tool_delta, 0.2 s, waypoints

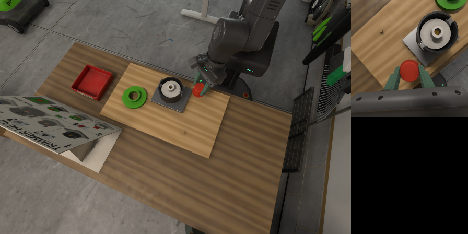R 73 563 326, -26 95 -17, -52 1 85, 39. Camera 676, -3 94 35, 100 3 0

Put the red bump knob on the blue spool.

R541531490500500496491
